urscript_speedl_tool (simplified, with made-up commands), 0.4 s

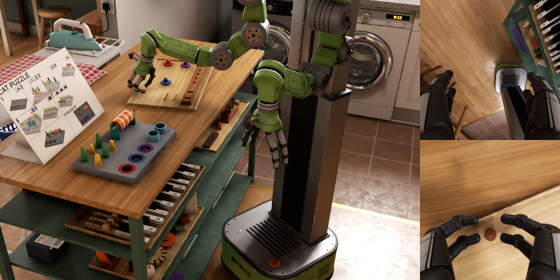R -310 989 2039, -29 94 18, 52 0 85, 34, tips 18 -25 131, 18 25 131, -18 25 131, -18 -25 131. L 170 840 1287, 0 100 0, -58 0 82, 126, tips 18 74 147, 18 -74 147, -18 -74 147, -18 74 147. Base. Camera 1016, 0 53 85, 100 -1 0

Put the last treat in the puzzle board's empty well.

right: speedl(in_tool([-0.013, 0.000, 0.033, 0.00, 0.00, 0.00]), a=5)
right: rq_move(207)
right: set_thumb([0.000, 0.008, 0.000])
right: set_index([0.000, -0.016, 0.000])
right: set_middle([0.000, -0.015, 0.000])
right: set_ring([0.000, 0.015, 0.000])
left: speedl(in_tool([0.000, 0.000, 0.000, 0.00, 0.00, 0.00]), a=5)
left: rq_move(0)
left: set_thumb([0.000, 0.000, 0.000])
left: set_index([0.000, 0.000, 0.000])
left: set_middle([0.000, 0.000, 0.000])
left: set_ring([0.000, 0.000, 0.000])
set_base([0.000, 0.000, 0.000])
